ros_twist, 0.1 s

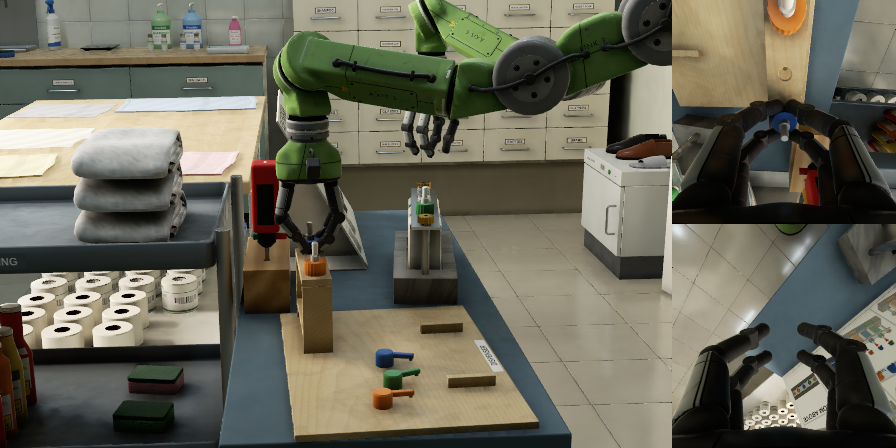R 433 -437 169, 0 0 -100, 63 78 0, 30, tips 19 -23 146, 18 23 147, -18 23 147, -18 -23 147. L 605 109 131, 0 0 -100, 98 18 0, 1, tips 19 9 146, 18 -8 146, -18 -8 145, -18 9 146. Base. Camera 433 1471 519, 9 -96 -26, -100 -9 -1

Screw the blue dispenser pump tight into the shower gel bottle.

right_twist: {linear: {x: 0.000, y: 0.000, z: 0.000}, angular: {x: 0.00, y: 0.00, z: 0.00}}
right_gripper: {position: 0.030}
right_thumb: {thumb_x: 0.000, thumb_y: 0.000, thumb_z: 0.000}
right_index: {index_x: 0.000, index_y: 0.000, index_z: 0.000}
right_middle: {middle_x: 0.000, middle_y: 0.000, middle_z: 0.000}
right_ring: {ring_x: 0.000, ring_y: 0.000, ring_z: 0.000}
left_twist: {linear: {x: 0.002, y: -0.003, z: 0.105}, angular: {x: 0.00, y: 0.00, z: 0.00}}
left_gripper: {position: 0.000}
left_thumb: {thumb_x: 0.000, thumb_y: 0.000, thumb_z: 0.000}
left_index: {index_x: 0.000, index_y: 0.000, index_z: 0.000}
left_middle: {middle_x: 0.000, middle_y: 0.000, middle_z: 0.000}
left_ring: {ring_x: 0.000, ring_y: 0.000, ring_z: 0.000}
cmd_vel: {linear: {x: 0.000, y: 0.000}, angular: {z: 0.00}}
